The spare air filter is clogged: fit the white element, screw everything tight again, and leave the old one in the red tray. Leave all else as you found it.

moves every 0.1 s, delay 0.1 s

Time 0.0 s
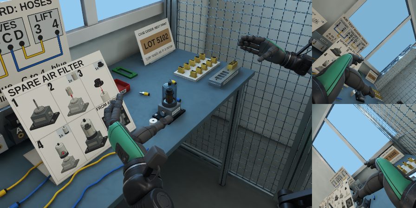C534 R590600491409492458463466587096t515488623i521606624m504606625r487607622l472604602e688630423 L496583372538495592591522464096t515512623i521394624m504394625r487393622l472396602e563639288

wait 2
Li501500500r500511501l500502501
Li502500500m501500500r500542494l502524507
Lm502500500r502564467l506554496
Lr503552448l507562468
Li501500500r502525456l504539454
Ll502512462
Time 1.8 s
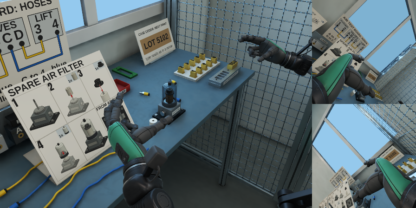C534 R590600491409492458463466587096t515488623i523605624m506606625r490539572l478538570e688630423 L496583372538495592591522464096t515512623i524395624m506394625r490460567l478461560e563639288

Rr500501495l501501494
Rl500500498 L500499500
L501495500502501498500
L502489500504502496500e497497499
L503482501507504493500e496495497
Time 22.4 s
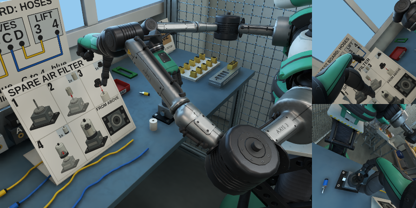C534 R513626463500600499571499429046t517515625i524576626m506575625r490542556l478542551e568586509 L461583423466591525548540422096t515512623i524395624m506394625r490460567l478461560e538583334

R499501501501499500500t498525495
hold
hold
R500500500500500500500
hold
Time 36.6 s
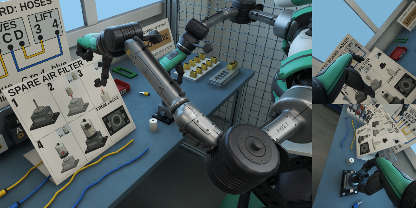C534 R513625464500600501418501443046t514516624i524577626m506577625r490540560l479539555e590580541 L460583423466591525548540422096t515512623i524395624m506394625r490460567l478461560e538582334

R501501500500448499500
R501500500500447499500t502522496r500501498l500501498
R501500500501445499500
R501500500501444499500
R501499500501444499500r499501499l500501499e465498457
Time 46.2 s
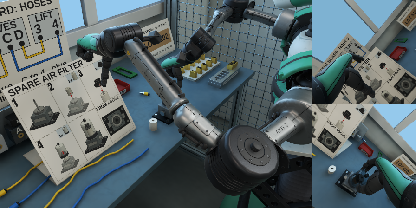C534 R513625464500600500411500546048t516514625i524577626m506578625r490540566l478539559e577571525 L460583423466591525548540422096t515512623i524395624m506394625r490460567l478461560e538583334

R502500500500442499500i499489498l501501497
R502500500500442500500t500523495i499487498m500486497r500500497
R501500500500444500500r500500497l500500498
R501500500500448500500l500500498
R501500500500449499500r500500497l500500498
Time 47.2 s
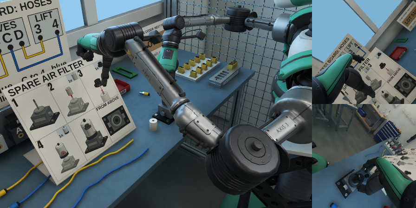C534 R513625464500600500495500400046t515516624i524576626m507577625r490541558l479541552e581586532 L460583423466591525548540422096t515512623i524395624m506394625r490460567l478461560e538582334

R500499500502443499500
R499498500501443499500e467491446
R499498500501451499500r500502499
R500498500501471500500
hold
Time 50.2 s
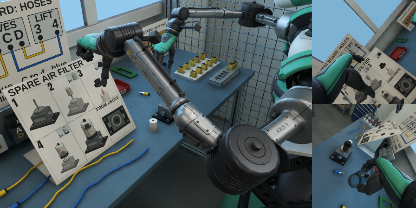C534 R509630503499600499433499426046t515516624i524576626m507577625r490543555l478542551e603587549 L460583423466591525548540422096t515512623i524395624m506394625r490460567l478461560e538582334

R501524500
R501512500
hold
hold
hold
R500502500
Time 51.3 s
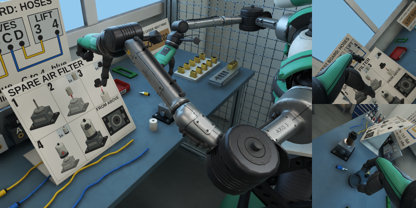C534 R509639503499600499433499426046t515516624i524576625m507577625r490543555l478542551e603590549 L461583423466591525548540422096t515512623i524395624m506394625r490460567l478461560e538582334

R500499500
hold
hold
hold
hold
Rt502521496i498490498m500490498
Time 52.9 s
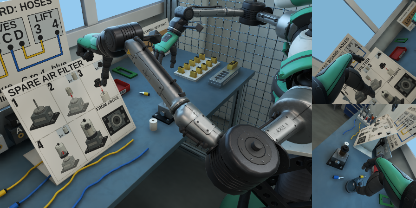C534 R510622494499600500418500442060t515509624i524584625m507584625r490541559l478540554e603581549 L460583423466591525548540422096t515512623i524395624m506394625r490460567l478461560e538582334

R504494457499532500500t500505500i499497500m500497500r500499507l501499506
R504495457499532500500i499499500m500498500
R504495457499532500500t500510500i499496500m500495499r500500501l500500501
R504495459499531500500t500504500i500496500m500495500r500500501l500500501
R503495462499529500500t500504500i500495500m500495500
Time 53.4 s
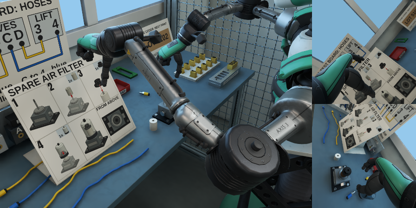C534 R513620473500600500400500494046t515518624i523580626m507578625r490540565l479539559e592573541 L460583423466591525548540422096t515512623i524395624m506394625r490460567l478461560e538582334

R502496470500523500500t500499500i500499500m499500500e472487473
R502497479500517500500t500507499i500497499m500497499r500500499l500500499e481490480
R501498490500509500500t500501500i500498500m500499500r500500501l501500500e490493488
R501499496t500505500i500496500m500496500r500500499l500500499
Rt500497501i500499501m500500501r500500501l500500501
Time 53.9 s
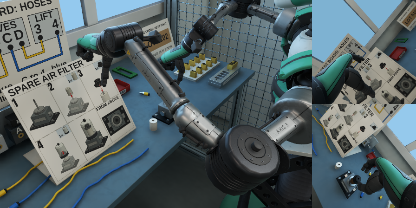C534 R513618464500600500402500519040t515521624i523575625m506575625r490540566l479539559e584569532 L460583423466591525548540422096t515512623i524395624m506394625r490460567l478461560e538582334

hold
Rt500497500
R500504500
R500513501
R500519501t500507500i500493500m500494500
R500519501t500512500i500487500m500488500
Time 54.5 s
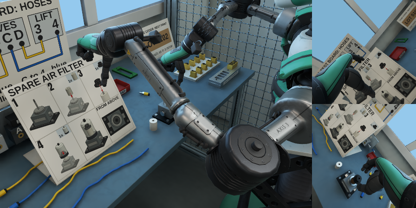C534 R514622464500600500402500519042t515519624i523575626m506575626r490540566l478539560e583571533 L460583423466591525548540422096t515512623i524395624m506394625r490460567l478461560e538582334

R500514500t500512500i500486500m500487500
R501508500t500510500i500492499m500494499
Rt500504500i500495499m500494499
Rt500504498i500494498m500496498l501500499
Rt502517494i498488496m499489496r500500498l501500498
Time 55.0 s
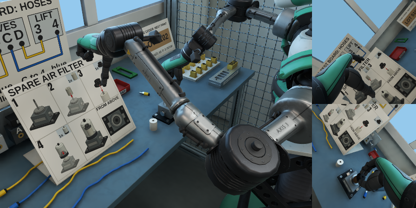C534 R513627464500600500402500519016t515531624i524561626m506563625r490540566l479539559e583573533 L460583423466591525548540422096t515512623i524395624m506394625r490460567l478461560e538582334

Rt503529487i497482493m499484492r500500497l501500497
Rt504532486i497482493m499483492
R501500500500499500500t504532485i497482493m499483492r500500497l501500497
R500500500500496500500r500500497
R500500500500492500500t503529487m500484493l501500497
R500499500500487500500t503527488i496484494m501486494r500500497
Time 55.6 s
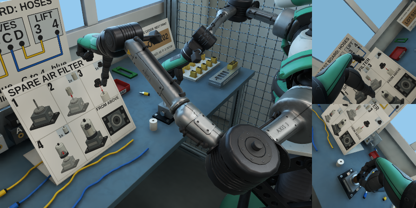C534 R514627464500600500401500514013t516533624i525560625m505561625r490540561l480539555e584573534 L461583423466591525548540422096t515512623i524395624m506394625r490460567l478461560e538582334

R501500500500482500500t502525489i497485494m500487494l500500498
R501500499500476500500t502523491i497486495m499488495r500501497l500500498e512502512
R501500499500472499500t501521492i497487495m499489495l500501498
R501500500500467499500t502519493
R501500500500462499500i497488496m501490496r499501498l500501499
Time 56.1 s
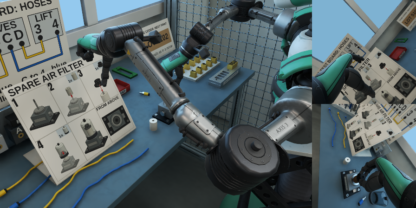C534 R513627464500600500404500471014t515532623i523560625m505562625r491541558l479540552e589575539 L460583423466591525548540422096t515512623i524395624m506394625r490460567l478461560e538582334

R501500500501457500500l500501499
R501501500501454500500t502522492i498487495m501489495r499501499
R501501500501451500500i498486495m500488495r500502499l500501499
R500501500501450499500
R500501500501448499500l500501500
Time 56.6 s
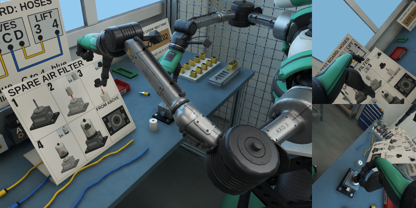C534 R513627464500600500454500411014t515531624i524559625m507562625r490543556l478541551e588584538 L460583423466591525548540422096t515512623i524395624m506394625r490460567l478461560e538582334

R500501500501447499500e473511472
R500501500501446499500t503522492i498489496
R500501500501446499500
R500501500502446499500m499490496
R500501500502447499500e470491448
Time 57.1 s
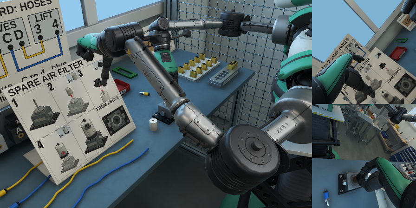C534 R513627464500600499544499410014t515531624i524559625m506561625r490543556l478542551e573587520 L461583423466591525548540422096t515512623i524395624m506394625r490460567l478461560e538582334

R500500500502461499500
R500500500502481499500
Rt501521492m500492496
R501500500501499500500
hold
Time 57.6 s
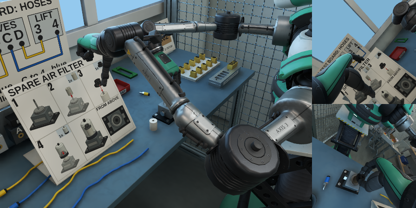C534 R513627464500600499572499431014t516531624i524559625m506561625r490543556l478542551e568585510 L461583424466591525548540422096t515512623i524395624m506394625r490460567l478461560e538582334

R500500500t501523492
Rt501524491i497488496m500491496
hold
R500500500501501500500t501516495i498492497m500494498
R500501500501503500500t500504499i500498499m500498499
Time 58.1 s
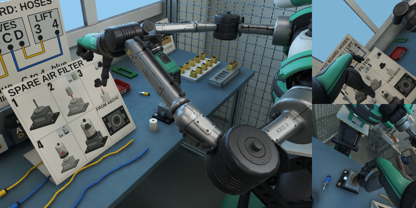C534 R513627464500600499572499431014t516531624i524559625m506561625r490543556l478542551e568585510 L461583423466591525548540422096t515512623i524395624m506394625r490460567l478461560e538582334

R500501500500507501500t500499500i501501500m500501500
R500501500500510501500t500499500i500501500m500501500
R500501500500516500500t501499500i500502500m500502500
R500501500500531500500t501498500i500503500m500502500e517504531
R500501500499546501500t500493500i500510500m500507500r500499502l500499501
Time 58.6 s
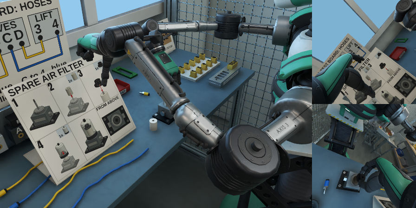C534 R513627464500600501552501414019t516528624i524561625m506563625r490543556l478542551e571586517 L460583423466591525548540422096t515512623i524395624m506394625r490460567l478461560e538582334

R501501501499553501500t499487500i500518500m500513500r500497503l501497503
R501501501498554501500t499486500i500525499m500517500r500499505l500499504e534499544
R501499500498554501500t500491500i499515500m500512500r500499503l500499503
R501498499498554501500t500496500i499504500m500505500r500500502l500501504
R501499499498552501500i500497501r500501504l501499504
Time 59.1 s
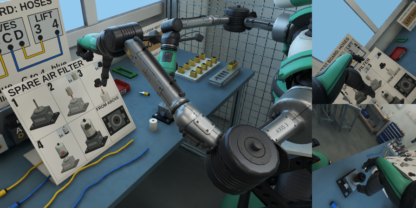C534 R513627464501600501462501407054t515514624i524584625m506581625r490541561l478540555e586584537 L460583423466591525548540422096t515512623i524395624m506394625r490460567l478461560e538582334

R501499500499550502500r500500504l501499504e518475514
R501499500499549501500
R501498499499549501500e501489500
R500500499499550501500r500499501
R499500499499552501500
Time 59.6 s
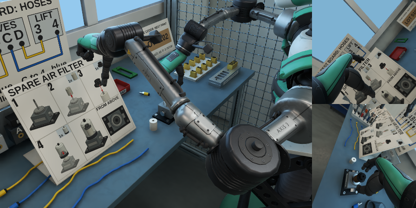C534 R514627464501600500405501469052t515513624i524580625m506580625r490541565l479539559e589577540 L461583423466591525548540422096t515512623i524395624m506394625r490460567l478461560e538582334

R499499500500554501500r500499501
R500499500500554501500t500502500i500498500m500499500r500500501e472491470
R499498500500554500500t500505500i500495500m500496500
R499499500500553500500t500506500i500493500m500494500e470495460
R500500500501542500500t500511500i500489500m500489500
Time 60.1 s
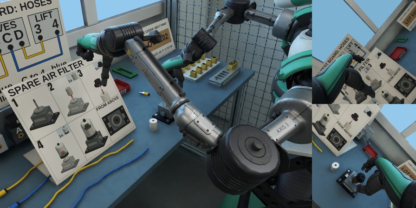C534 R513627464500600499418501557044t515517624i524576625m506577625r490540566l479539559e577574525 L461583423466591525548540422096t515512623i524395624m506394625r490460567l478461560e538582334

R501500500501528500500t500511500i500488500m500489500
R501500500t500510500i500488500m500489500
R501500500501499499500t500510500i500494500m500490500
R501499500501478499500t500503500i500494500m500496500
R501499500501458499500t500499500i499499500m500496500e521498531
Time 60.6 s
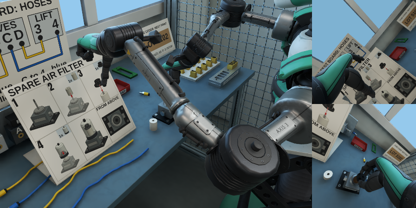C534 R513627464500600500426500568018t515530625i524563626m506562625r490540566l479539559e575574521 L460583423466591525548540422096t515512623i524395624m506394625r490460567l478461560e538582334

R501500501500446499500t500505498i499495498m500498499r500500499
R501500500500443500500t501515495i498491497m500494497r500500497l500500498e532505539
R502500499500442500500t502522492i498488495m500491495l501500497
R502499499500442500500t502520493i498488496m500492496r500500497
R501500499500445499500i498486495m500491496r500500497l501501497
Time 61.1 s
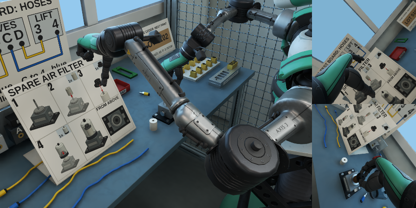C534 R513627464500600501403501478015t515532623i524563625m506561624r490540563l479539557e588577539 L460583424466591525548540422096t515512623i524395624m506394625r490460567l478461560e538582334

R501500499500448500500m500490496r500500497
R501500499500449500500r500500497l500500498
R501500499500450499500r500500497l500500498
R501500499501449499500
R501500500501447499500t503520493i497487496r500501498l500501498e477513478
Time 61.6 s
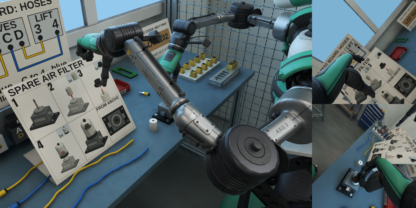C534 R513627464500600500456500410015t514531624i525562625m506561624r491540559l479540553e587585538 L460583423466591525548540422096t515512623i524395624m506394625r490460567l478461560e538582334

R501500500501444499500
R501500500501443499500
R501500500501442499500t504520493r499501498l500501499
R500500500501442500500e467492448
R500500500502449500500
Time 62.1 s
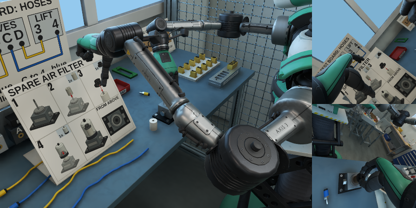C534 R513627464500600499551499414015t515531624i524562626m506560624r490541557l478541552e572587518 L460583423466591525548540422096t515512623i524395624m506394625r490460567l478461560e538582334

R501500500502470500500
R501500500502489500500m500492497r500502499l500501499
hold
hold
R501499500500500500500
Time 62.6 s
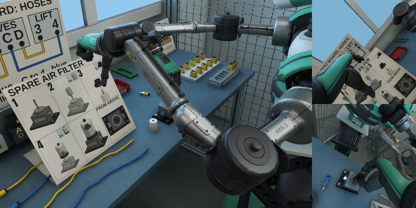C534 R513627464501600499572499431015t516530624i524561626m506559624r490543555l478542551e568585509 L460583424466591525548540422096t515512623i524395624m506394625r490460567l478461560e538583334

hold
hold
hold
hold
R501500500501504501500t501511497i499494498m500497498
R501500501502507501500t500501500i500501500m500499500
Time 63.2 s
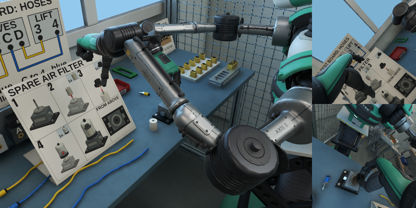C534 R513627464501600498572498431015t516530624i524561626m506559624r490543555l478542551e568585510 L460583423466591525548540422096t515512623i524395624m506394625r490460567l478461560e538583334

R500500501502510501500t500499500m500501500
R500500501501515501500t501499500i500502500m500502500
R500501501500529501500t501499500i500503500m500502500
R500500502500544501500t501498500i500503500m500503500e524505543
R500500502500553501500t501492500i500509500m500511501r500498504l500498503
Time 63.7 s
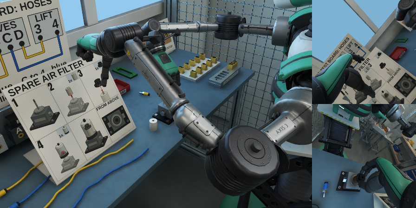C534 R513627464500600500548500412021t515527624i524564626m506562624r490543555l478542551e571587516 L460583423466591525548540422096t515512623i524395624m506394625r490460567l478461560e538583334

R501500501499555501500t500486500i500514500m500518501l500499503
R501500500498555502500t499487500i500514500m500522500r500498507l501498506e533495540
R500499500499554502500t499493500m500512500r500500504l501499503
R500498500499553502500m500503500r500500503
R501498499498552501500m500497500r500500502l500500502
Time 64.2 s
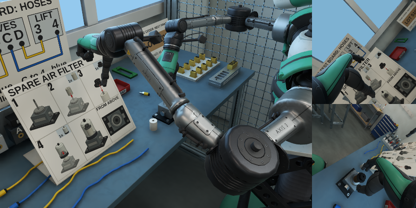C534 R513627464501600501449502414053t515513624i524580626m506583625r490541562l479540556e588584539 L460583423466591525548540422096t515512623i524395624m506394625r490460567l478461560e538583334

R501498499498551502500r500500502e511477508
R501499499499550501500r500500502
R500499499499550501500r500500502l500500502
R499499499499552501500
R499499500500553501500r500499501e478486477
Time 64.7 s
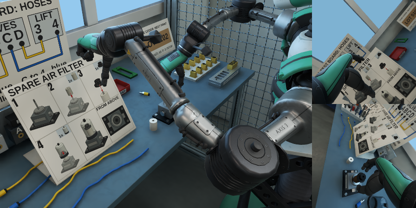C534 R514627464501600499401501485052t515513624i524580626m506580625r490541565l478540559e588575538 L460583423466591525548540422096t515512623i524395624m506394625r490460567l478461560e538583334

R499499500500554501500t500501500i500499500m500499500r500499501l501499501
R499499500500554501500t500505500i500495500m500495500e470489463
R500499499500554500500t500506500i500494500m500494500
R500499500501543500500t500511500i500490500m500490500
R500500500501528500500t500511500i500487500m500488500
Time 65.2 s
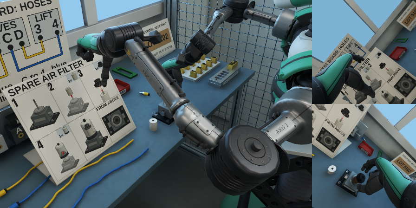C534 R513627464500600499426500567040t515519624i524574626m506574625r490540566l479539560e575572522 L460583423466591525548540422096t515512623i524395624m506394625r490460567l478461560e538583334

Rt500511500i500487500m500488500
R501499500501500499500t500511500i499493500m500489500
R501499500501481499500t500504500i499494500m500495500
R501500500500461499500t500501499i499498499m500500499e520497529
R501500500500447500500t501509497i499493498m500496498r500500498l500501498
